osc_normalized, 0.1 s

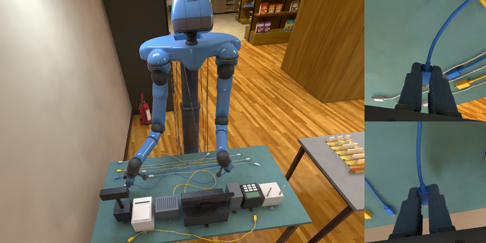R 472 -508 78, -2 -37 -93, 100 -7 0, 14. L 452 176 77, -23 29 -93, -80 -61 0, 14. Base. Camera 1206 -175 1195, -76 6 -64, 11 99 -5

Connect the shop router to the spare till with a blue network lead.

[0.016, 0.109, 0.006, -0.002, 0.000, 0.087, 0.99, 0.018, 0.052, 0.005, 0.005, 0.002, -0.116, 0.99, 0.000, 0.000, 0.000]
